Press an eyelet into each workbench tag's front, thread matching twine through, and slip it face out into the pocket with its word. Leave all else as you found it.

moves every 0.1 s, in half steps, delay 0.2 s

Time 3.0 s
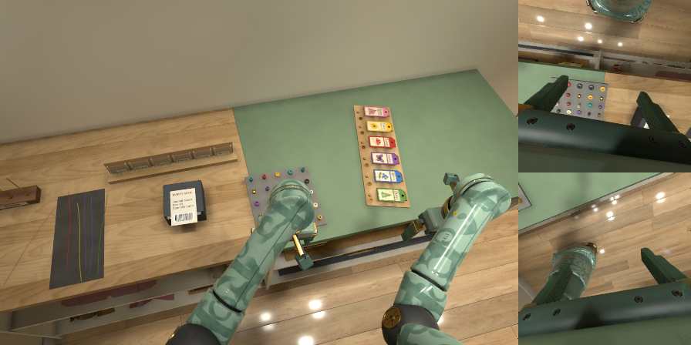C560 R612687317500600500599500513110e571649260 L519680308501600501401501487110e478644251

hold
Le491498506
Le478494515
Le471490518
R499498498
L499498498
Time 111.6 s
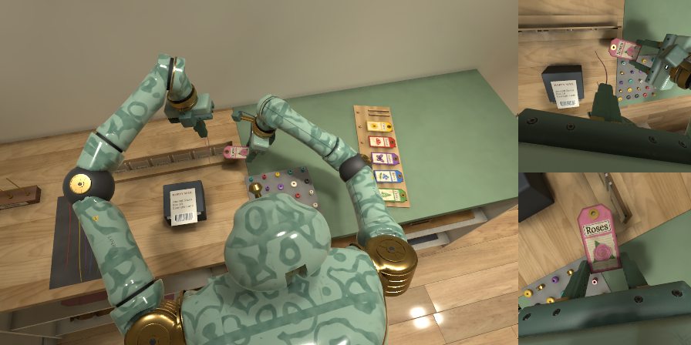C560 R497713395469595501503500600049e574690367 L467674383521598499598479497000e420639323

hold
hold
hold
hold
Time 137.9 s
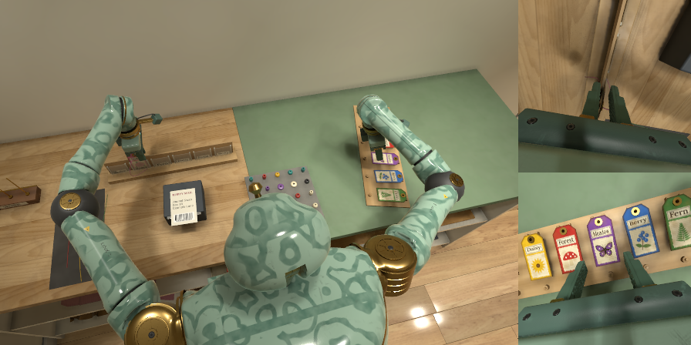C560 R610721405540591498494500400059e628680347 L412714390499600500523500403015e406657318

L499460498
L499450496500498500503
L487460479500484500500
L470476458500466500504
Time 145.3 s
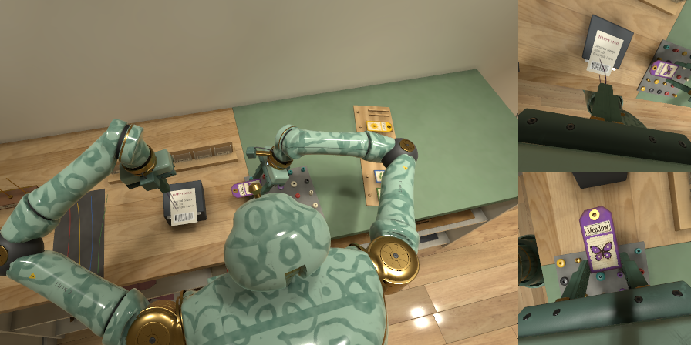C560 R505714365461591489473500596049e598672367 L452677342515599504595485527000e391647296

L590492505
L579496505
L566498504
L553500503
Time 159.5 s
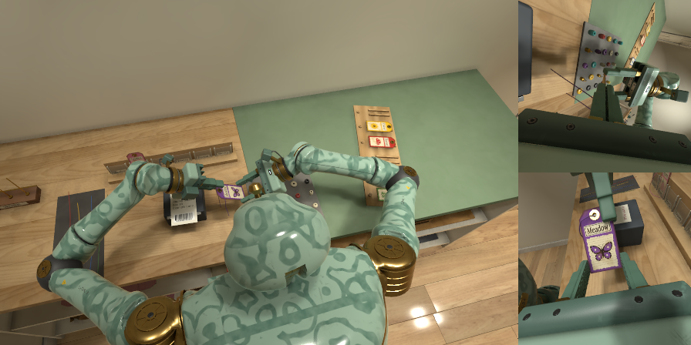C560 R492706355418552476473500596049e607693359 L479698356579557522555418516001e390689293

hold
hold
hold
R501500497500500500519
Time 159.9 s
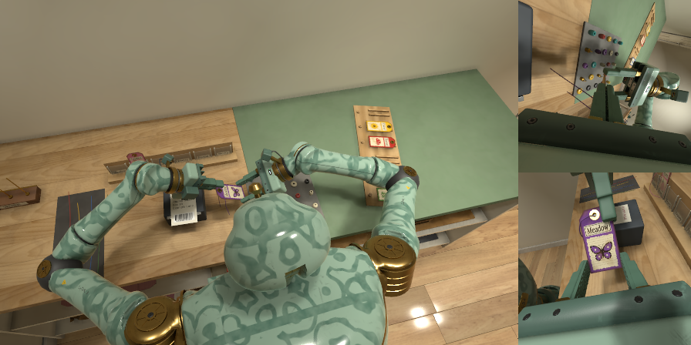C560 R491706355418552476473500596049e607693359 L479698356579557522555418516001e390689293

hold
hold
R505494502
R515488505
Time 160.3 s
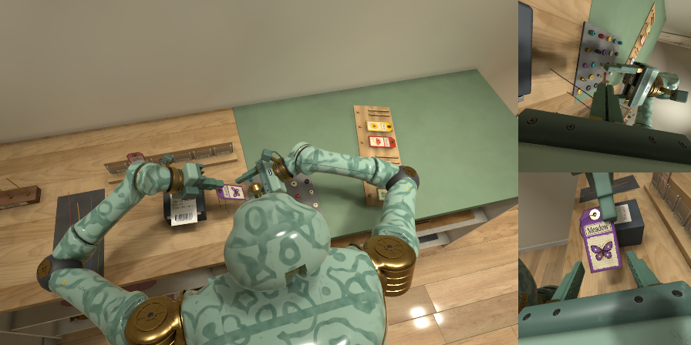C560 R492706355418552477473500596068e607693359 L479698356579557522555418516001e390689293

R528482506
R538476509
R543482515493508494500 L497486499
R544496523483518485500 L494468500501504502500
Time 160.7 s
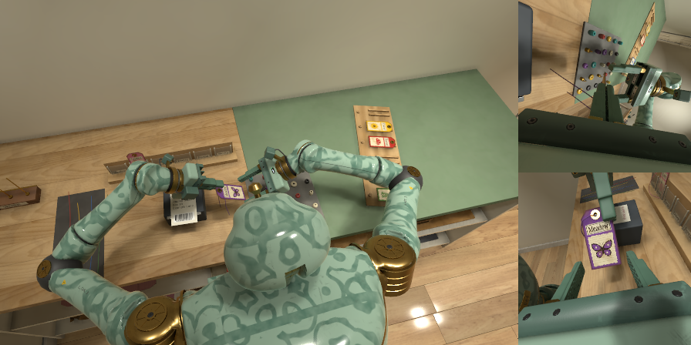C560 R495704356418552477473500596068e610691358 L479698356579557522555418516001e390689293

R554508532472532473500 L486444501504508505500
R572516545460544460500 L475424503506514509500
R583518551454550454500 L455424507509524516500
R587520551451552453497 L434438512513536523500
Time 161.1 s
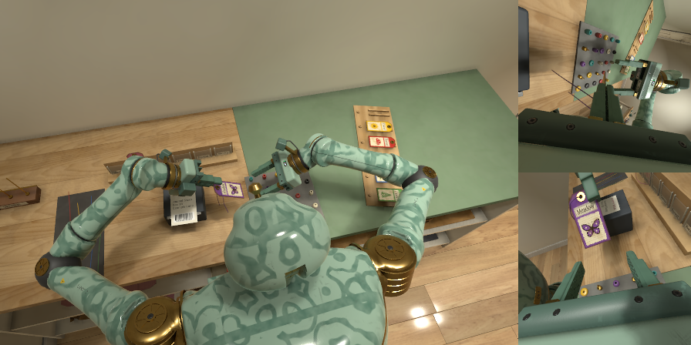C560 R504703361421558481486514598068e617686355 L478692356579558521557419513001e389685294

R587520551451554453500 L420462515517546527500
R587518551453556452500 L413486515518548529500
R590518552457560452500 L412500516516548530500
R590518552462564455500 L410506517517548532500
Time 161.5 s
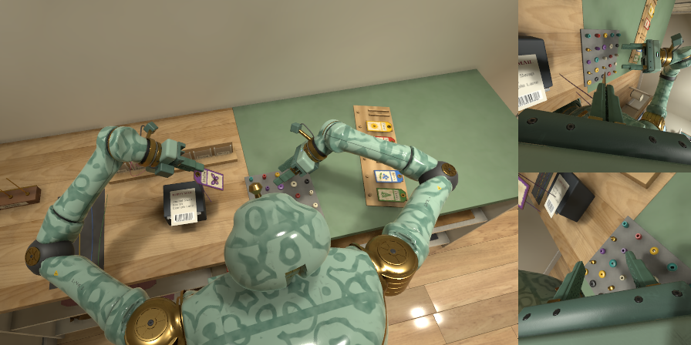C560 R525708373438577484537546580065e624674352 L463679359571570506570430487001e390670300

R590518552470568456500 L408506518517548532500
R591516554474570457500 L408506518517548532500
R591516554480572456497 L407506520517548532500
R591516554483574457500 L407506520519548531500
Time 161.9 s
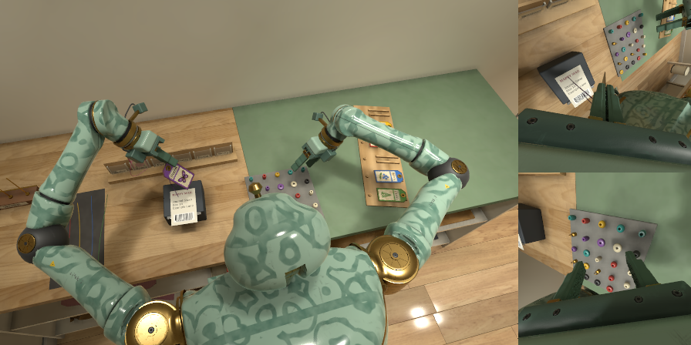C560 R543711384458590487581544539065e626668351 L444680363555584494573449454001e392658303

R591516554485574457500 L405506521519548531500
R590516552487574456500 L405506521518548534500
R590516552492576458500 L404506523518548534500
R593514553499578460500 L404506523518548534500
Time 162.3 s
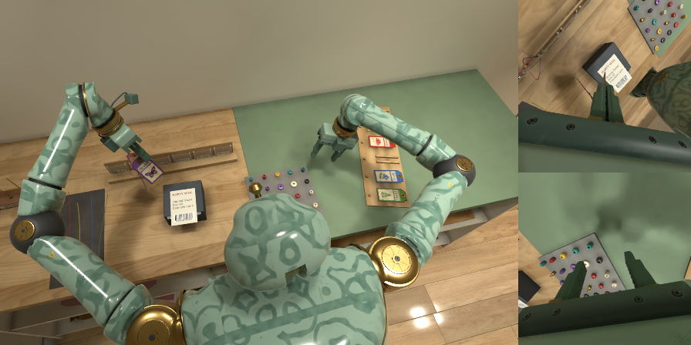C560 R562715395480598491597518485062e626664351 L425680368533594491560471426001e395648304

R593514553507578463500 L410508523516546530500
R591512554514578464497e491482506 L420512521516542528500
R589512555520576464500 L438520516512532523500
R589510555522576463500 L454524510509522516500
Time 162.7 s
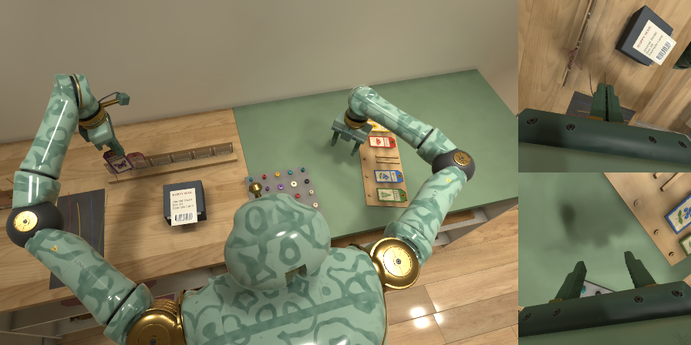C560 R579717405500600494579496439062e625662352 L408681372513599494539490408001e397643305

R588512553522576463500 L474522506506512509500
R588512553522576463500
R575508543520564468500
R558506531516548476500 L499498498
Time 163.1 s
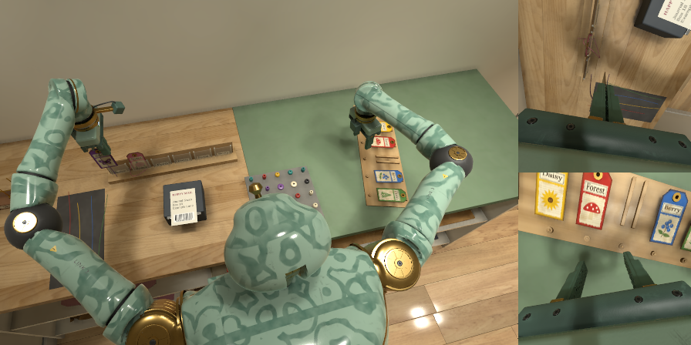C560 R600720417527596500526492404059e620659355 L398686375501600500523500403001e396644304

R533502519511528485500
R514500507
hold
hold
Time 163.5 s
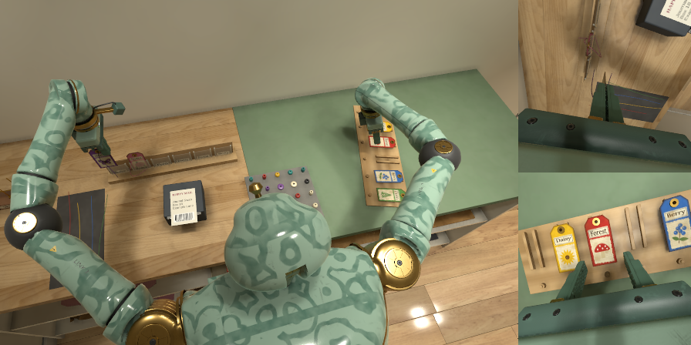C560 R611721423540592498495500400059e616660358 L398686375500600500523500403001e396644303

hold
hold
hold
hold
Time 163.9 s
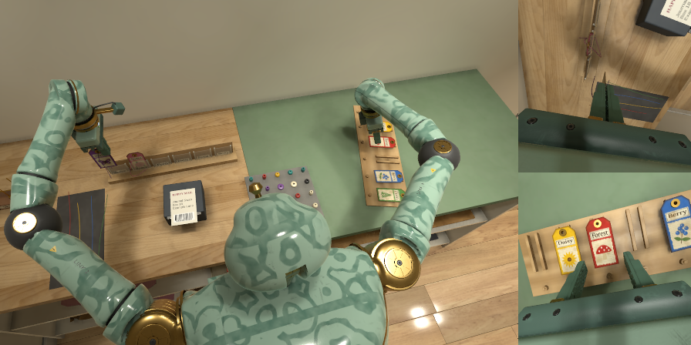C560 R611721423541591498495500400059e616660358 L398686375500600500523500403001e396644303

hold
hold
hold
hold
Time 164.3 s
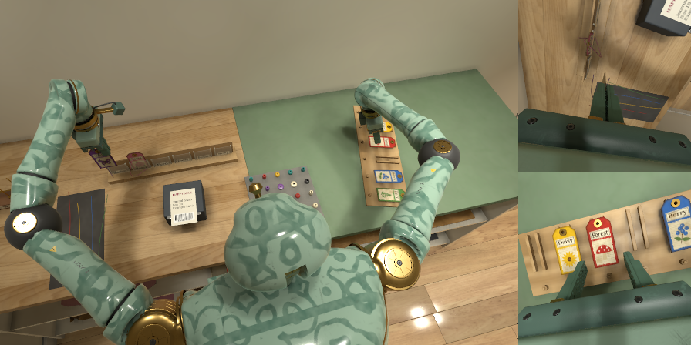C560 R611721423541591498495500400059e616660358 L398686375500600500523500403001e396644303

hold
hold
hold
hold
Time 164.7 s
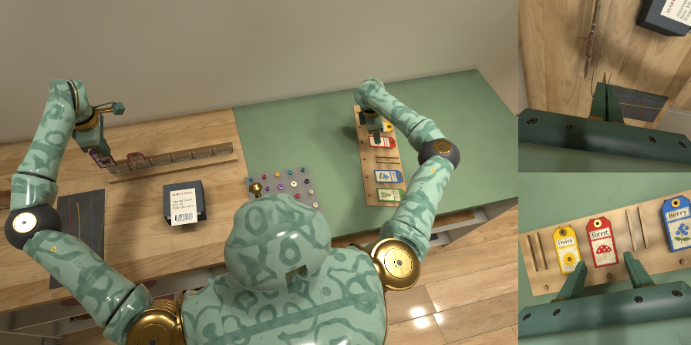C560 R611721423541591498495500400059e616660358 L398686375500600500523500403001e396644304

hold
hold
hold
hold
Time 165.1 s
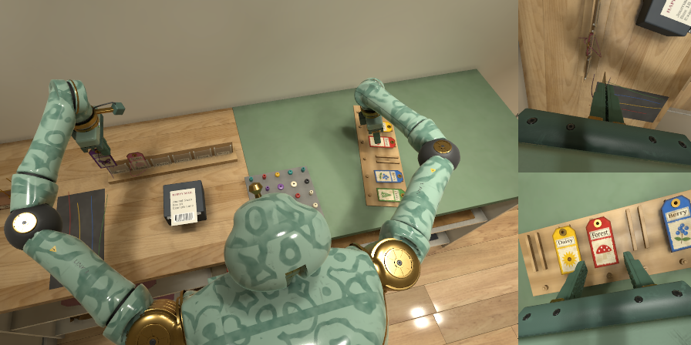C560 R611721423541591498495500400059e616660358 L398686375500600500523500403001e396644304

hold
hold
hold
L495500515501502502500
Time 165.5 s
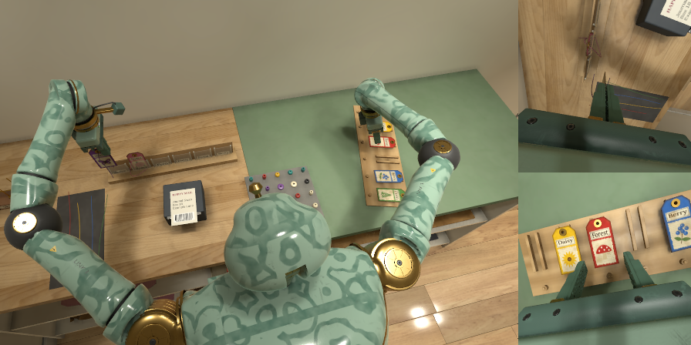C560 R611721423541591498495500400059e616660358 L398686375500600500523500403001e396644304

L491504532500504506500
L493506542501502513500
L497508542500500517500
L503518529502500521500
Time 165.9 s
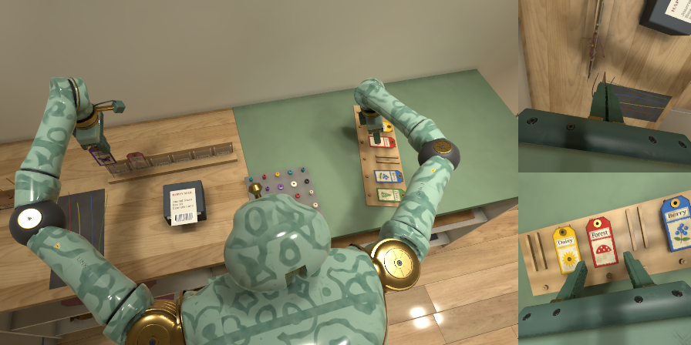C560 R611721423541591498495500400059e616660358 L397686379497600500521501402001e400644309

R500498500 L507530517501500523500
L509540505499500524500
L510544503498500522500
L509538501500500515500
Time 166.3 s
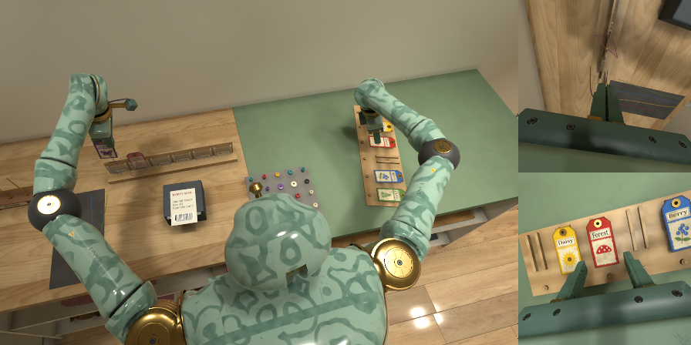C560 R611721423541591498495500400059e616660358 L397691385482598500521504402001e404646313

L506530500499498509500
L501520504
L499514507
L499516507
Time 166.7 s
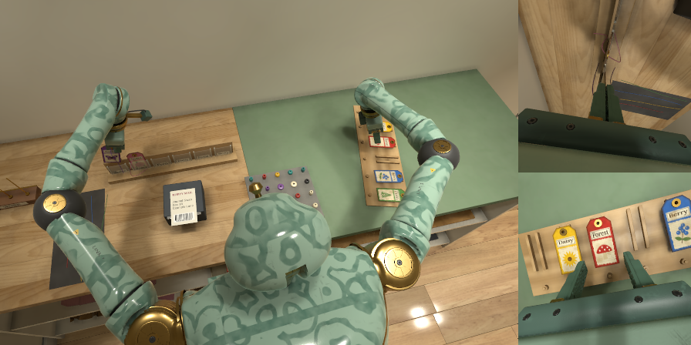C560 R611721423541591498495500400059e616660358 L399699385472596499521505402001e404648314

L501520502
L504516500
L507508501500502496500
L502500499503502486500
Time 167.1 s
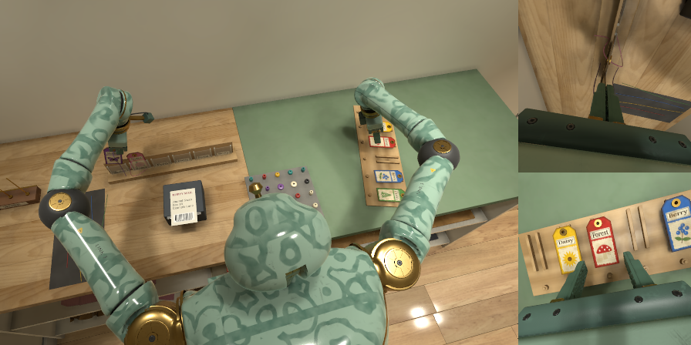C560 R611721423541591498495500400059e616660358 L399702387472596499521505402001e404650315

L493496499504502479500
L488498498506502476500
L488500498504502477500
L488504498501500480500
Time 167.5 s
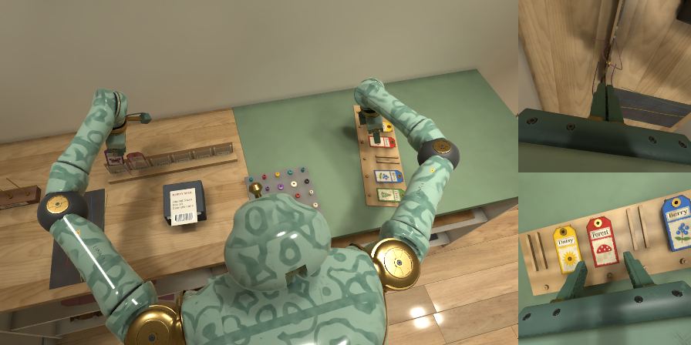C560 R610721423541591498495500400059e616660358 L398703387480598500521504402001e403652314

L489508500500500485500
L494506500501500491500
hold
hold
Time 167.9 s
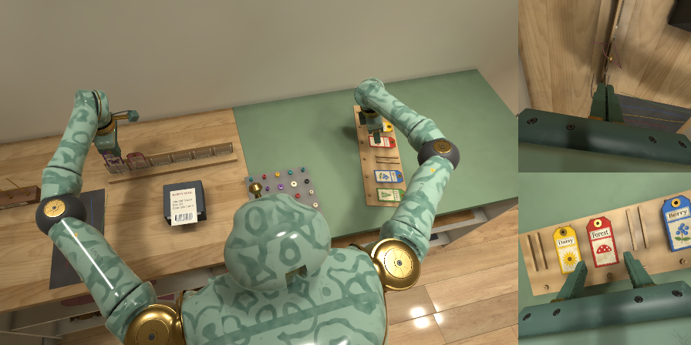C560 R611721423541591498495500400059e616660358 L396705387496600501521502402001e402654313

hold
L497504499499502498500
L497510497499502496500
L495522498500500496500
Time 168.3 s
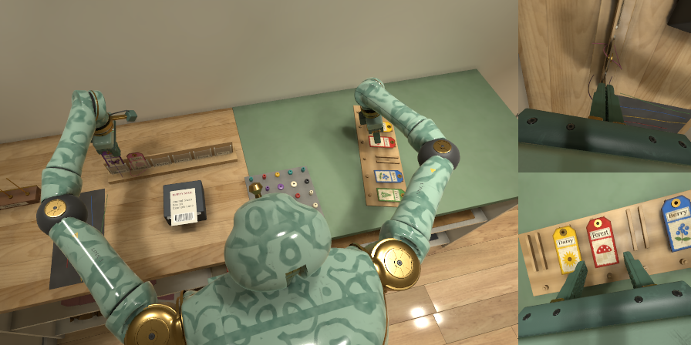C560 R611721423541591498495500400059e616660358 L396705387496600501521502402001e402654314

L497528499500500496500
L497528499
L500526500
L499520498
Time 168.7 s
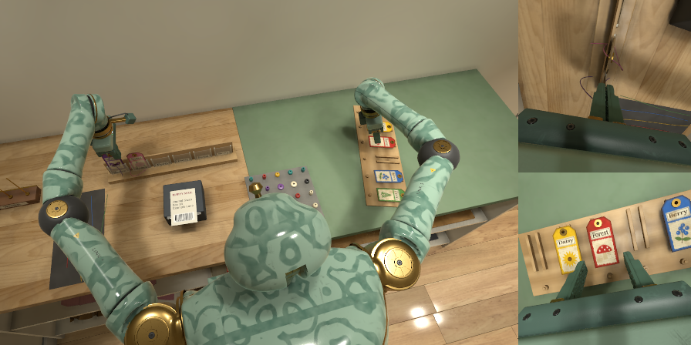C560 R611721423541591498495500400059e616660358 L395710386500600500521500402001e401657314

L499512498
L499506498
hold
L500502500
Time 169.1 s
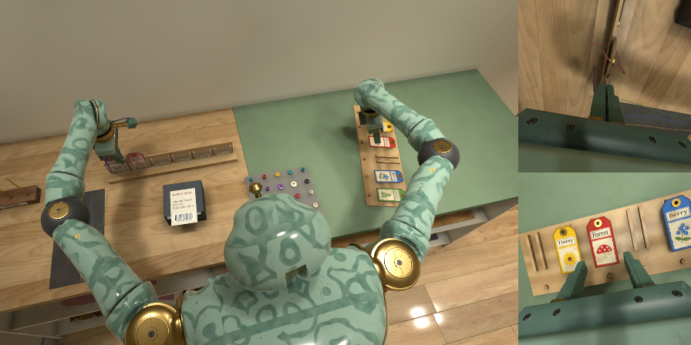C560 R611721423541591498495500400059e616660358 L395713386500600500521500402001e401659314

hold
hold
hold
hold
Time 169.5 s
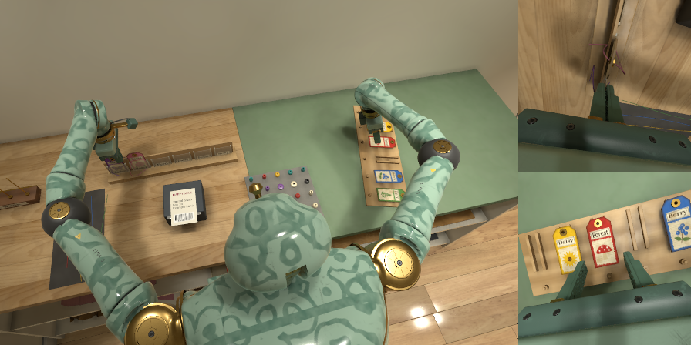C560 R611721423541591498495500400059e616660358 L395714386500600500521500402001e401659314

L499500498500500500514
hold
hold
L502498499
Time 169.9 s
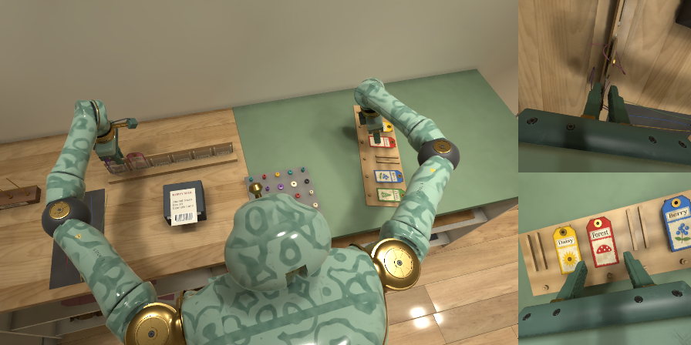C560 R611722423541591498495500400059e616660358 L395714386500600500521500402015e401659314

L502494499
L502484499
L499470498
L499454498
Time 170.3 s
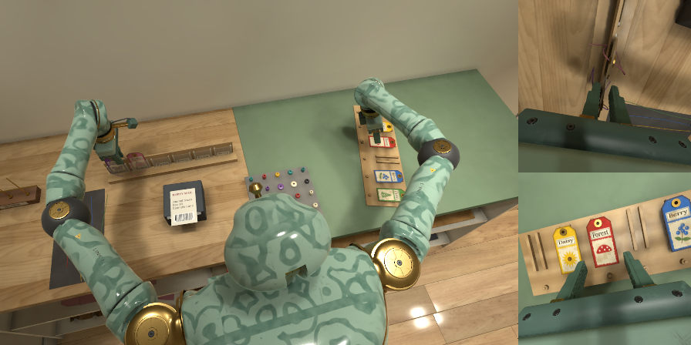C560 R611721423541591498495500400059e616660358 L395713386500600500521500402015e401658314

L497452493500494500503
L486464475500478500500
L468480452500460500503
L453490431499442498500
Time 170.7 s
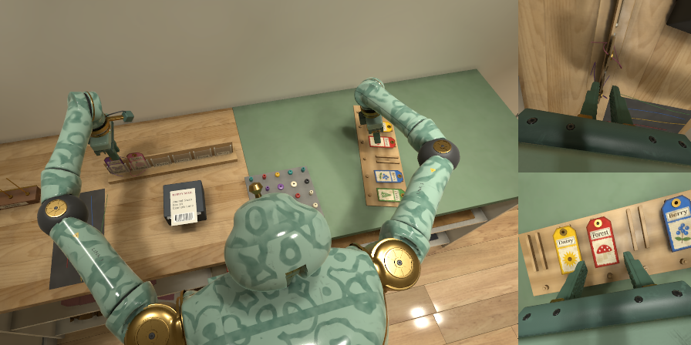C560 R611722423540591498495500400059e616660358 L394704384500600500527500404018e400654312

L444494415499428498505
L440498410500422500500
L439498406500420500505
L439498406499420498500
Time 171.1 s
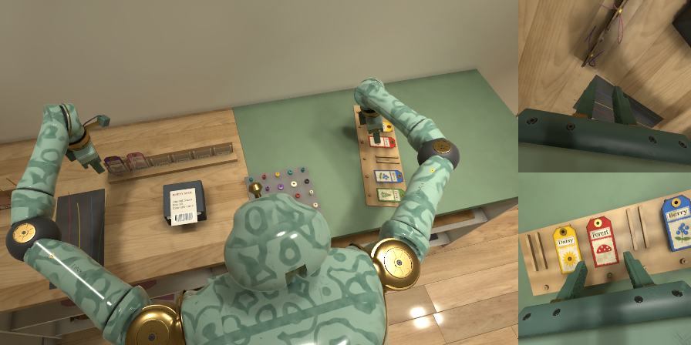C560 R611721423541591498495500400059e616660358 L383703368500600500569501428026e389655296

L439500406499420498504
L439502408497420499500
L440508410498422501504
L444524415498426501500
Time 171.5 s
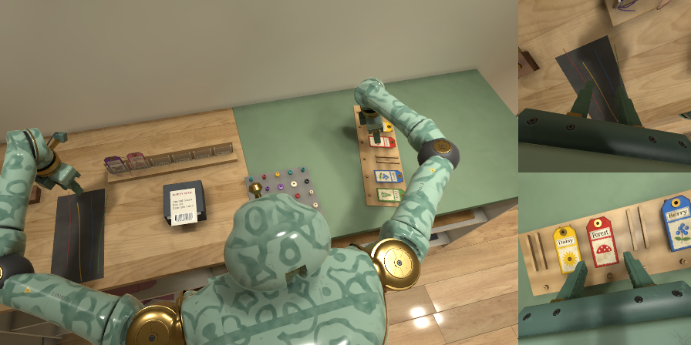C560 R611721423541591498495500400059e616660358 L371703351500600501596500471035e383657282

L454538428498438501500
L471544455500462500500
L488538481500482500500
L498522494
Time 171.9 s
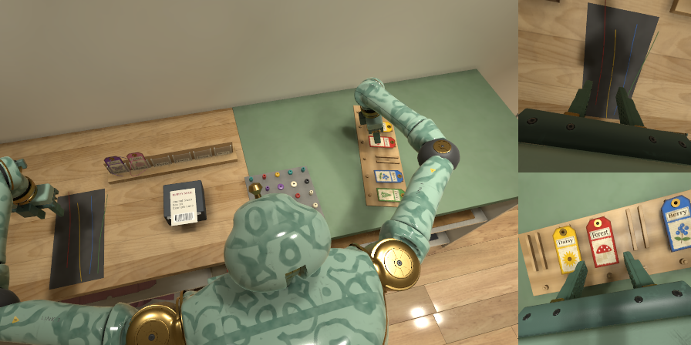C560 R611721423541591498495500400059e616660358 L360710335500600500598500521039e379662265

hold
hold
R502512499 L499518498500502500470
R503528501 L500538500
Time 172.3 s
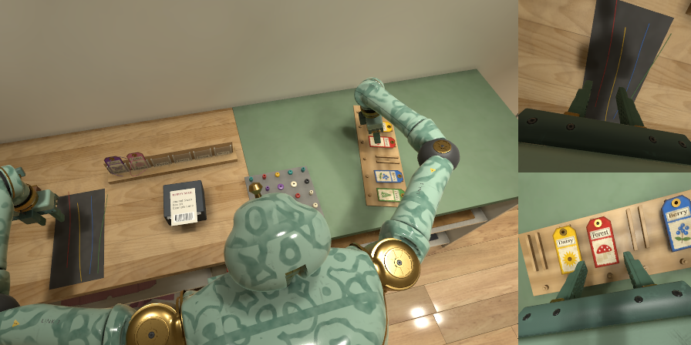C560 R611721423541591498495500400059e616660358 L359713334500600500597500524039e379663264

R501536502 L500556500500504500500
R500536500 L502564499
R502532499 L502566499
R502526499 L501562497
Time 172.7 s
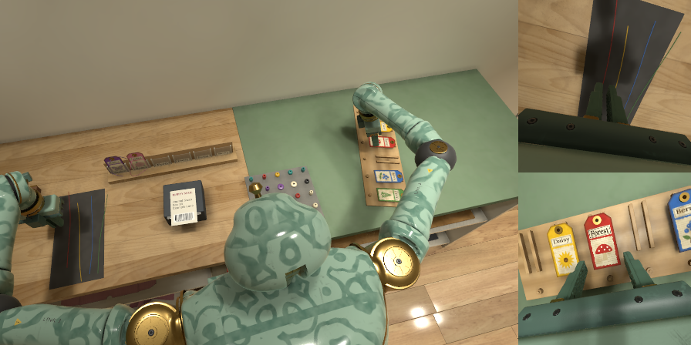C560 R611728423541591498495500400059e615663359 L359724334500600500598500521008e379666264

R500518500 L500548500
R499512498 L500534500
L500520500
R500502500500500500481 L499512498
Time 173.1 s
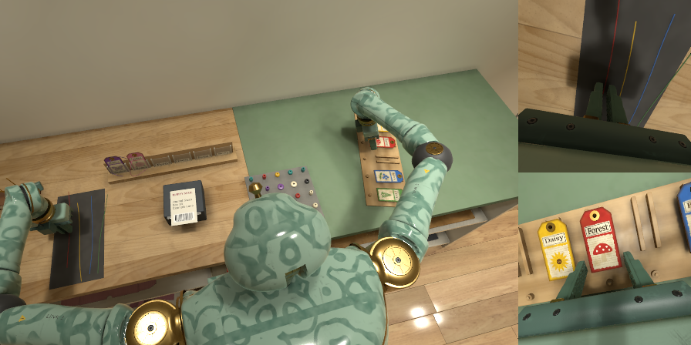C560 R611733423541591498495500400059e615665359 L360735334500600500598500521008e379669265

L499506498
L499504498
L502502499
hold
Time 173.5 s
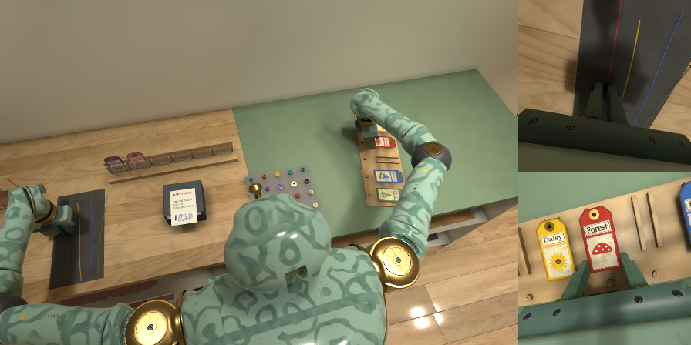C560 R611733424541591498495500400049e615665359 L359737334500600500598500521008e379669265

hold
L502502499500500500492
hold
L499502498
L499502498
hold
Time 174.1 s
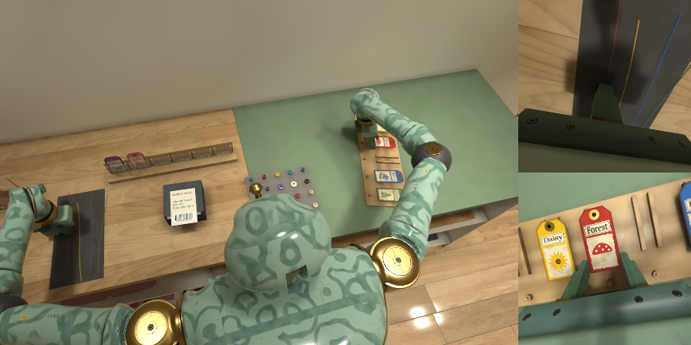C560 R611733424541591498495500400049e615665359 L360737334500600500598500521000e379669265

R501500497
hold
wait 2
R500492500 L499478498
R500482500 L499452498
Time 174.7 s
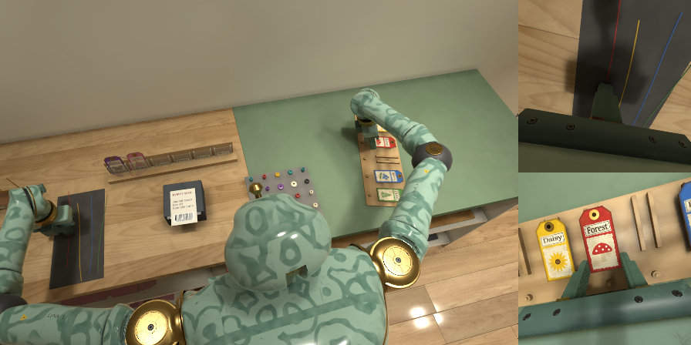C560 R611733423541591498495500400049e615665359 L360737334500600500598500521000e379669265

R500468500 L501426502
R499462496498496501500 L501412502
R483474490495484504500 L499412507
R464486480490468508500 L497420510
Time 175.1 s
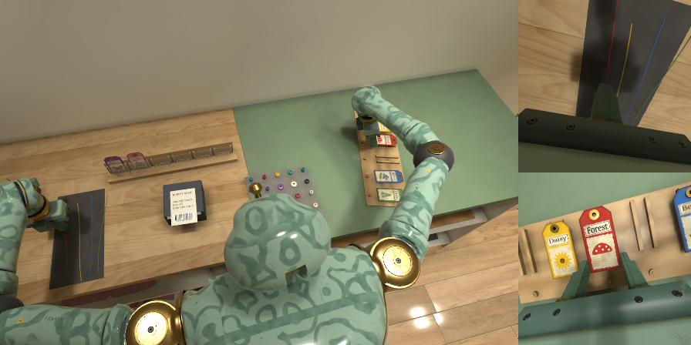C560 R611729423541591498496500400049e615664359 L360726334500600500598500521000e379667264

R442492469484448513500 L498434512
R427492458477434518500 L498448512
R419492453475428519500 L498460512
R416490452473424519500 L497464510
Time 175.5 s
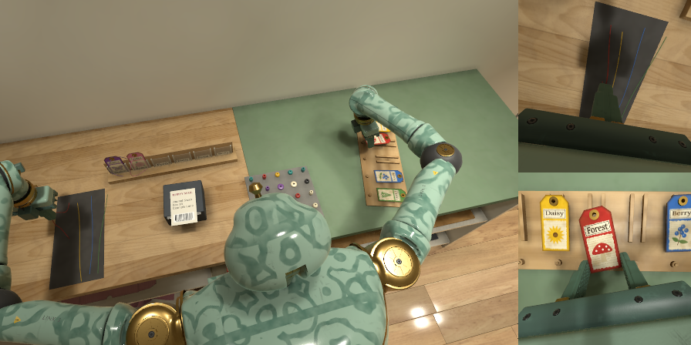C560 R600725418533595501531491405049e619662356 L359709337500600500598500521000e379662267

R414490453474424521500 L499466507
R413490451476424520500 L499470503
R415492450480422521500 L503478501499500498500
R413490451483420522500 L506484500
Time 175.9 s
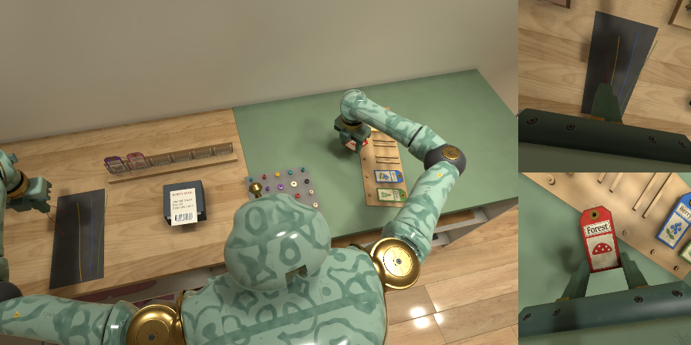C560 R584724409521598499572484433049e620662355 L359702339500600500598500521000e380660270

R414490453489420522500 L513484499501500497500
R414490453491422521500 L522480500501500497500
R416490452494422522500e488504509 L537478500500498496500
R413490451496420523500 L550476501502498495500
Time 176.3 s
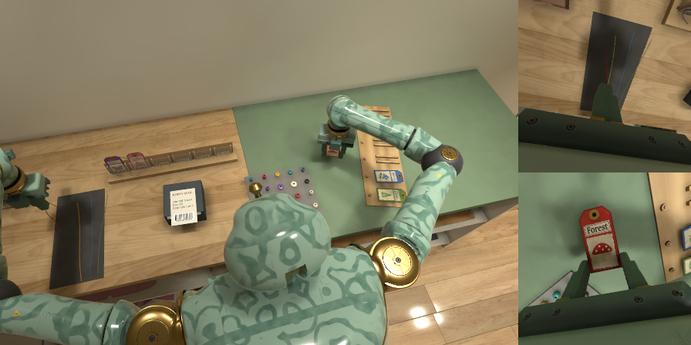C560 R564721398506600498599494492049e619664356 L361698339502600500598498522000e380658270

R413488451499420524500 L565476502502498495500
R415488450499422524500 L577474504500498496500
R416488452501422523500 L590474505500498496500
R416490452507422523500 L599476506500498494500
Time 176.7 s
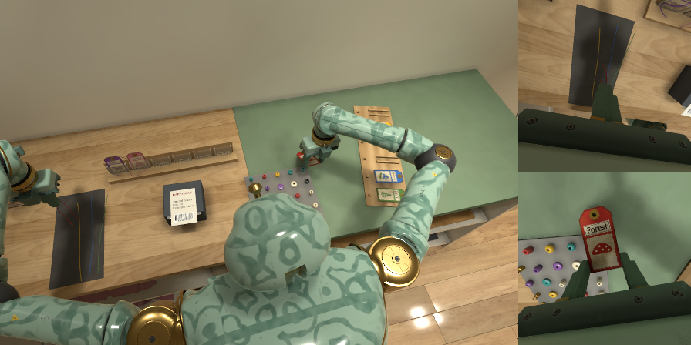C560 R546719388492600495587510548049e616666359 L374693339505600502597495523000e380658269

R416488452512422523500 L603476504501498493500
R416488452514422525500 L605476505
R415488454517424526500 L607476504500500496500
R417488454519426527500 L610478506500498494500
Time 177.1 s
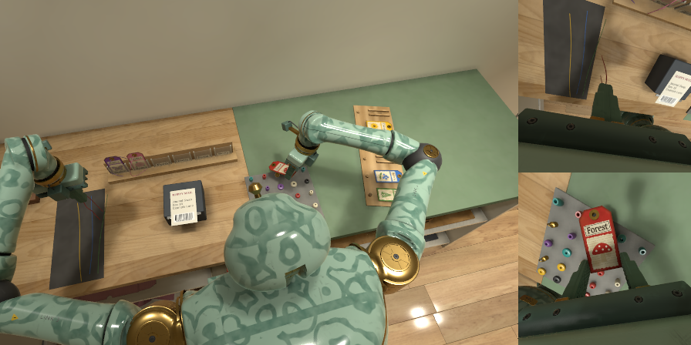C560 R528717378479598494545515588049e609670362 L395688340508600503597492524000e380657271

R419486453519426527500 L610476506501498493500e509490538
R423488453517430526500 L610476506501498493500e512484540
R438490464514444520500 L610474506e516486552
R457492474510460513500 L612474505502500495500
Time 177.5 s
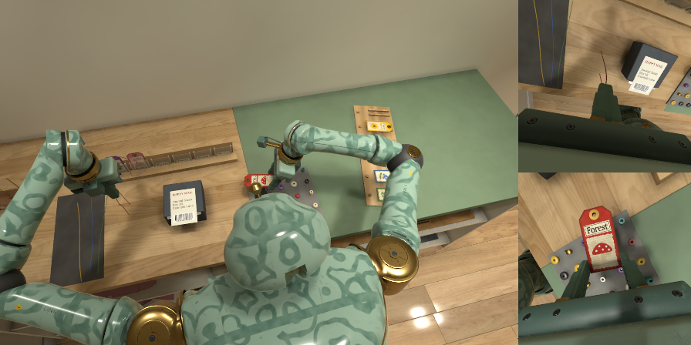C560 R513715369466594492497507600049e603675365 L415684341510599503596489525000e381656276

R479498485505480507500 L610478506501500493500
L608478506501498493500
R500498500 L610476506500498494500
L610478506500498496500
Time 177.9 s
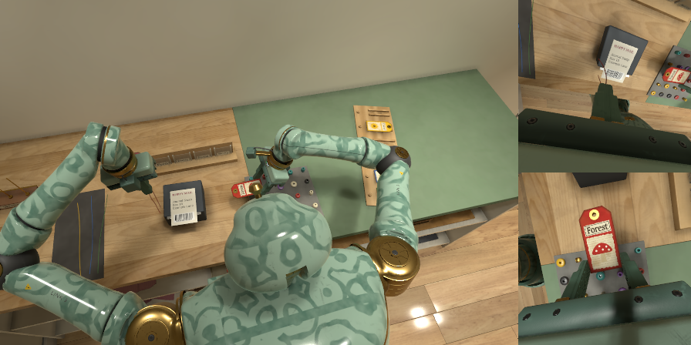C560 R505714365461592489473500596049e597679366 L440679342514599504595486526000e387653291

L605482505500500496500
L599488506500500496500
L590494505
L583496503
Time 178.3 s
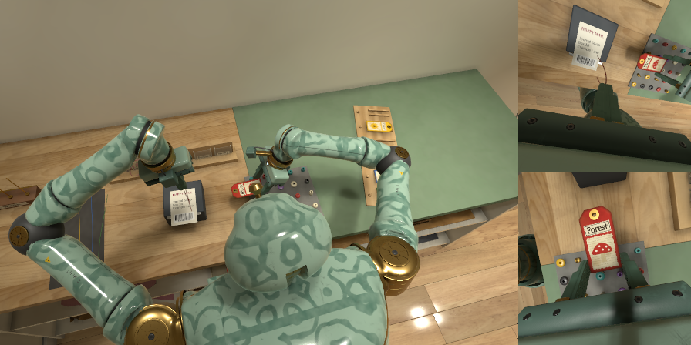C560 R505714365461592489473500596049e597679366 L462675343516599504595484527000e397651307

L568498503
L552498501
L537500500
L524500501
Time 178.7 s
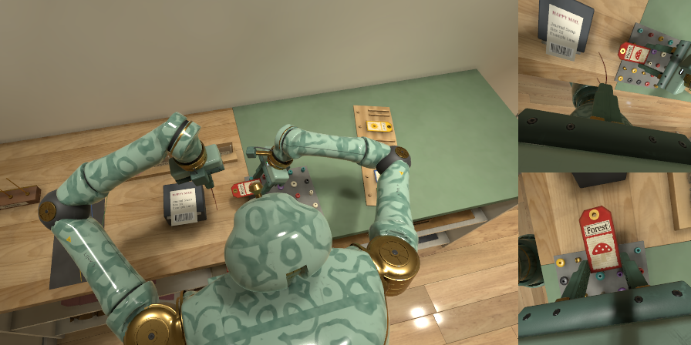C560 R505714365461591489473500596049e597679366 L477675344516599504595483527000e406650316

L513500501
L508498499
hold
hold
